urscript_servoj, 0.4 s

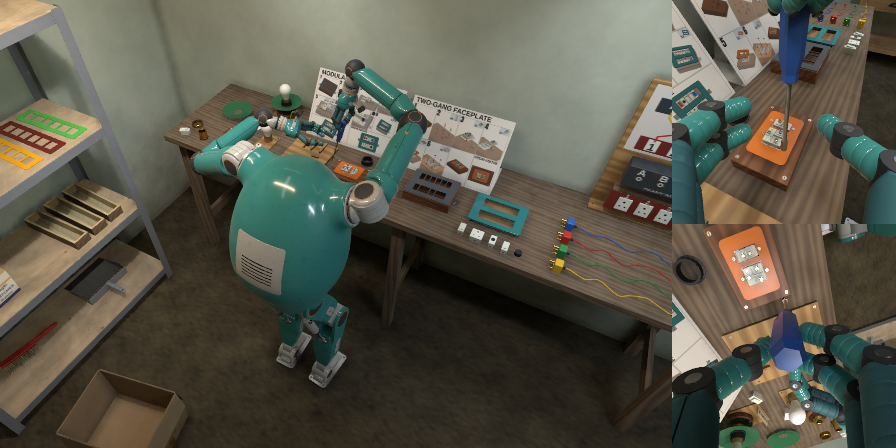R joints 120 30 -66 78 110 -95 -89, 444 87 1090, -10 16 -98, -97 22 13, 12, tips 0 -14 145, 12 19 146, -12 11 145. L joints 18 58 10 133 99 -54 63, 409 164 1022, 40 -85 -34, -90 -43 0, 50, tips 0 35 145, 12 -33 147, -12 -33 146. Torso joints 446. Base. Camera -872 -680 2171, 58 35 -73, 51 -86 0
servoj([2.0857, 0.5184, -1.1511, 1.3542, 1.9213, -1.6526, -1.5564]) # right
rq_move(231) # right
set_thumb([0.000, -0.014, 0.145]) # right
set_index([0.012, 0.019, 0.146]) # right
set_middle([-0.012, 0.011, 0.145]) # right
servoj([0.3125, 1.0097, 0.1806, 2.3222, 1.7312, -0.9482, 1.1008]) # left
rq_move(153) # left
set_thumb([0.000, 0.035, 0.145]) # left
set_index([0.012, -0.033, 0.147]) # left
set_middle([-0.012, -0.033, 0.146]) # left
set_torso([0.446])
set_base([0.000, 0.000, 0.0000])

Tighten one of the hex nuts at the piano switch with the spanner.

servoj([2.0881, 0.4997, -1.1941, 1.2918, 2.0030, -1.5519, -0.9892]) # right
rq_move(254) # right
set_thumb([0.000, -0.002, 0.140]) # right
set_index([0.012, 0.005, 0.141]) # right
set_middle([-0.012, 0.006, 0.143]) # right
servoj([0.3358, 1.0823, 0.3234, 2.2654, 1.8888, -1.0296, 1.1028]) # left
rq_move(154) # left
set_middle([-0.012, -0.032, 0.147]) # left
